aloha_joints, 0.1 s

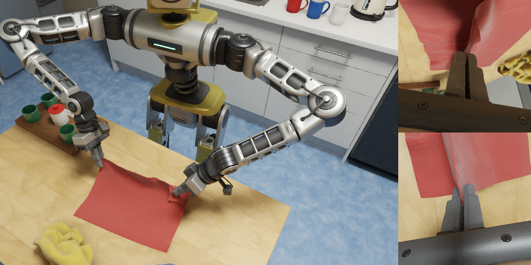R joints 96 48 -124 125 -123 44 -2, 386 -120 888, 28 31 -91, 96 0 29, 2. L joints 90 67 -124 120 -87 22 -55, 379 163 886, 23 -61 -76, 96 0 29, 2. Torso joints 446. Base. Camera 832 422 1691, -64 -27 -72, -40 92 1
[1.571, 1.171, -2.165, 2.090, -1.525, 0.382, -0.960, 0.02, 1.672, 0.836, -2.167, 2.183, -2.153, 0.764, -0.037, 0.02, 0.446, 0.000, 0.000, 0.000]

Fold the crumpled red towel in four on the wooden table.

[1.469, 1.183, -2.144, 2.105, -1.715, 0.325, -0.856, 0.00, 1.585, 0.845, -2.171, 2.206, -2.329, 0.772, 0.059, 0.00, 0.447, 0.000, 0.000, 0.000]
